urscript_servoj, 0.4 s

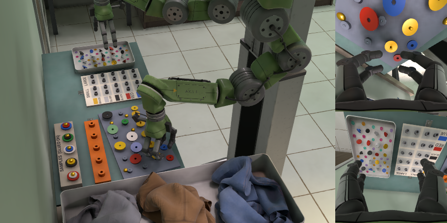R joints 35 -28 96 46 117 151 -8, 394 -418 164, 0 0 -100, 0 100 0, 126, tips 18 -74 147, 18 74 147, -18 74 147, -18 -74 147. L joints -10 -38 74 68 49 -141 101, 387 166 46, -7 10 -99, -79 -62 0, 34, tips 18 25 131, 18 -25 131, -18 -25 131, -18 24 131. Torso joints 717. Base. Camera 803 1208 1174, -30 -70 -65, -92 38 0
servoj([0.6127, -0.4940, 1.6811, 0.8014, 2.0485, 2.6352, -0.1351]) # right
rq_move(0) # right
set_thumb([0.018, -0.074, 0.147]) # right
set_index([0.018, 0.074, 0.147]) # right
set_middle([-0.018, 0.074, 0.147]) # right
set_ring([-0.018, -0.074, 0.147]) # right
servoj([-0.1687, -0.6641, 1.2922, 1.1905, 0.8619, -2.4532, 1.7591]) # left
rq_move(186) # left
set_thumb([0.018, 0.025, 0.131]) # left
set_index([0.018, -0.025, 0.131]) # left
set_middle([-0.018, -0.025, 0.131]) # left
set_ring([-0.018, 0.024, 0.131]) # left
set_torso([0.717])
set_base([0.000, 0.000, 0.0000])

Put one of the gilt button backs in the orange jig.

servoj([-0.1681, -0.6232, 1.1965, 1.2013, 0.7959, -2.3651, 1.6636]) # left
set_base([0.000, 0.000, 0.0002])
